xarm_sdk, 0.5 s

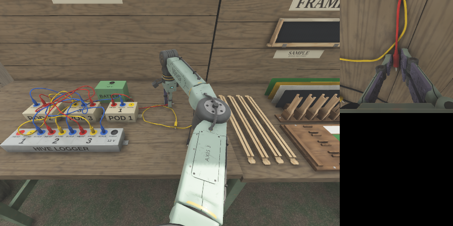R 904 4 18, 0 0 -100, 95 30 0, 19. Base. Head 0 40. Camera 241 0 502, 77 0 -64, 0 -100 0
arm.set_servo_cartesian([904.0, 4.2, 18.1, 179.7, 0.0, 107.3])
arm.set_gripper_position(134)
base.move(0.0, 0.0, 0.0)
head.move(0.0, 40.1)

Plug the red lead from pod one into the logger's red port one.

arm.set_servo_cartesian([899.5, 19.4, 20.1, 180.0, 8.1, 107.2])
base.move(-0.1, 0.1, 0.0)
